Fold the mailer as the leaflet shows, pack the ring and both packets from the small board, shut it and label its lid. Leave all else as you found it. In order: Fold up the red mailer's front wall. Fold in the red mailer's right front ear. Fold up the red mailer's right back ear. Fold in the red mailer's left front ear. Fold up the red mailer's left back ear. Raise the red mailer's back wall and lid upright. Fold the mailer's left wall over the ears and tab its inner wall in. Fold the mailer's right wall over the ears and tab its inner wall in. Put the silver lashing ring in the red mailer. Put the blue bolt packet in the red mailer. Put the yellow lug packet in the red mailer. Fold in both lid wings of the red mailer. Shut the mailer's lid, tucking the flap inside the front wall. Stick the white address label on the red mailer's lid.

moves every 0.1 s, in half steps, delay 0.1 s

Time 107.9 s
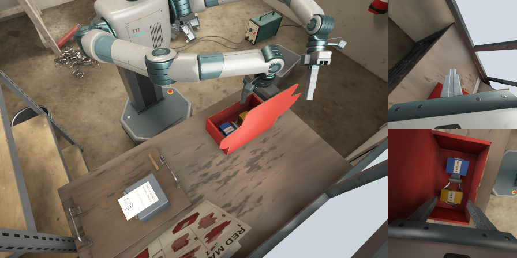C559 R561675384501600499443501582093e475617384 L614661385498570429498429430000e587614514

R446446448472434499500e443444458
R441462442470428497495e429454443
R439468438468426498500e421460438
R439472438470424497495e416470435
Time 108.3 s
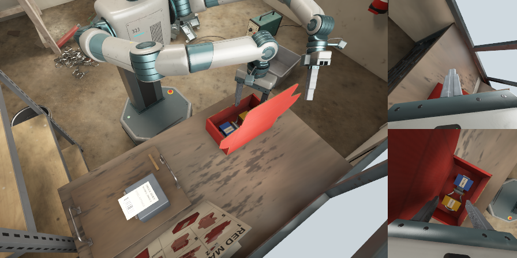C559 R553666376505599485418513556083e466606378 L614661385498571429498429430000e587614514

R439474436470424497500
R439474436470424497495
R439474436470424497500
R439472436470426497495
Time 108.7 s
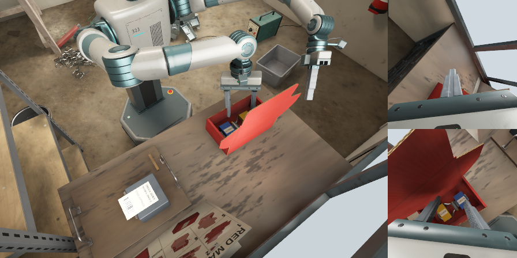C559 R544662366516595472403521514073e451601367 L614661385498571429498429430000e587614514

R439472436468426498500
R439472438468426498495
R439474438468424498500
R439472438470424497497
